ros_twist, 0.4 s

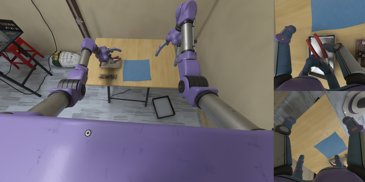R 726 -208 240, 0 0 -100, -18 98 0, 195, tips 0 -110 179, 109 0 179, 0 109 179, -109 0 179. L 799 281 66, 36 -40 -84, -75 -67 0, 46, tips 0 29 183, 110 0 179, 0 -37 182, 26 0 113. Camera 85 5 791, 48 3 -88, 7 -100 0

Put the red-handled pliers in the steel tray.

right_twist: {linear: {x: 0.000, y: 0.000, z: 0.000}, angular: {x: 0.00, y: 0.00, z: 0.00}}
right_gripper: {position: 0.195}
right_thumb: {thumb_x: 0.000, thumb_y: 0.000, thumb_z: 0.000}
right_index: {index_x: 0.000, index_y: 0.000, index_z: 0.000}
right_middle: {middle_x: 0.000, middle_y: 0.000, middle_z: 0.000}
right_ring: {ring_x: 0.000, ring_y: 0.000, ring_z: 0.000}
left_twist: {linear: {x: 0.008, y: 0.032, z: -0.021}, angular: {x: 0.00, y: 0.00, z: 0.05}}
left_gripper: {position: 0.031}
left_thumb: {thumb_x: 0.000, thumb_y: 0.000, thumb_z: 0.000}
left_index: {index_x: 0.000, index_y: 0.000, index_z: 0.000}
left_middle: {middle_x: 0.000, middle_y: 0.000, middle_z: 0.000}
left_ring: {ring_x: 0.000, ring_y: 0.000, ring_z: 0.000}
